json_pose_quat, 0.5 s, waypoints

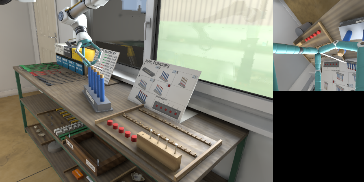R 178 -602 256, -59 5 -81, 34 -89 -30, 4, tips 0 -9 165, 8 2 167, -8 3 167. Base. Camera -739 -121 509, 71 -62 -34, -64 -76 4
{"arm": {"position": [0.178, -0.602, 0.256], "rotation": [0.093, -0.928, -0.210, 0.295], "gripper": 0.004, "thumb": [0.000, -0.009, 0.165], "index": [0.008, 0.002, 0.167], "middle": [-0.008, 0.003, 0.167]}, "base": [0.000, 0.000, 0.000]}

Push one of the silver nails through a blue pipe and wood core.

{"arm": {"position": [0.387, -0.602, 0.219], "rotation": [-0.027, -0.993, -0.003, 0.119], "gripper": 0.000, "thumb": [0.000, -0.009, 0.166], "index": [0.002, 0.001, 0.164], "middle": [-0.003, 0.001, 0.164]}}
